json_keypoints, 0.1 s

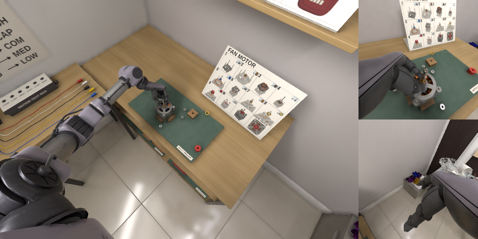R 403 -362 247, 31 13 -94, 38 -92 0, 96, tips 15 -12 123, 26 105 124, 5 106 125, -16 106 122, -40 102 103. L 486 420 107, -20 -55 -81, -98 17 13, 3, tips 15 -32 125, 21 -57 126, 5 -44 67, -12 -41 60, -27 -39 55. Base. Head 43 63. Camera 206 43 834, 33 31 -89, 68 -73 0
{"right": {"points": [365.5, -378.0, 359.4, 380.6, -308.5, 246.7, 425.2, -415.6, 246.3], "thumb": [15.0, -12.0, 123.1], "index": [25.9, 105.4, 124.4], "middle": [5.0, 106.2, 125.3], "ring": [-16.1, 106.2, 121.7], "little": [-39.7, 102.0, 103.2]}, "left": {"points": [510.2, 485.4, 204.2, 475.0, 421.7, 108.0, 497.8, 417.8, 105.1], "thumb": [15.3, -32.1, 124.5], "index": [21.3, -57.4, 125.9], "middle": [5.0, -43.5, 67.2], "ring": [-11.5, -40.9, 60.2], "little": [-27.4, -38.8, 54.9]}, "base": [0.0, 0.0, 0.000], "head": [0.754, 1.101]}

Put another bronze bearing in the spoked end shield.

{"right": {"points": [365.2, -378.0, 359.4, 380.3, -308.5, 246.7, 424.9, -415.6, 246.3]}, "left": {"points": [509.5, 485.6, 203.3, 474.0, 422.2, 107.1, 497.0, 418.2, 104.1], "thumb": [15.3, -31.1, 124.5], "index": [21.3, -58.4, 125.9], "middle": [5.0, -43.5, 67.1], "ring": [-11.4, -41.0, 60.1], "little": [-27.1, -38.8, 54.8]}}
